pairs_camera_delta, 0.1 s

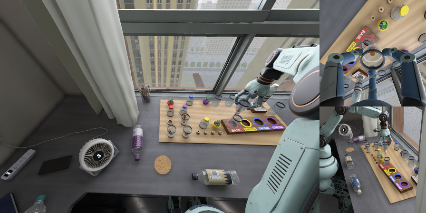R 482 -18 609, 0 67 74, -29 -71 64, 52, tips 0 -34 146, 29 17 146, -30 17 146. Base. Camera 691, 0 -67 -74

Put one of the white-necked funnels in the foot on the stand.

position x=+30 y=+7 z=+6 rotation rx=+0.0 ry=+0.3 rz=-0.2 grip=-15 thumb thumb_x=+0 thumb_y=+4 thumb_z=-1 index index_x=-3 index_y=-2 index_z=-1 middle middle_x=+4 middle_y=-3 middle_z=-1
